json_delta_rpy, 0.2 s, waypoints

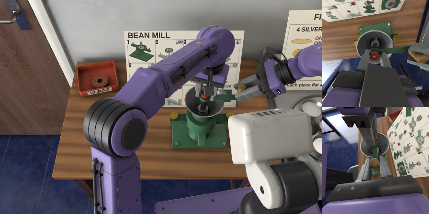R 431 -134 266, 13 76 -64, 98 -17 0, 26. L 448 -35 259, 0 0 -100, -49 -87 0, 34. Base. Camera -34 160 979, 54 -6 -84, -16 -99 -3

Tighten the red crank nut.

{"right": {"position": {"x": 0.3, "y": 1.1, "z": -0.3}, "rotation": {"roll": 0.0, "pitch": 0.0, "yaw": -0.1}, "grip": 0.18}, "left": {"position": {"x": 0.1, "y": 0.8, "z": -0.1}, "rotation": {"roll": 0.0, "pitch": 0.0, "yaw": 34.0}, "grip": 0.00}, "base": {"forward": -0.1, "left": -0.1, "turn_left": 0.0}}
